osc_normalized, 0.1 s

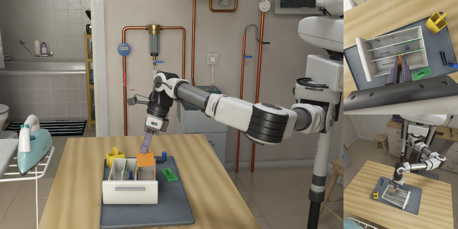R 777 -40 125, 31 -4 -95, -11 -99 0, 8. Camera 850 1208 604, -12 -95 -28, -99 12 1

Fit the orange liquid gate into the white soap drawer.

[0.002, -0.003, -0.016, -0.007, 0.002, 0.007, 0.90]
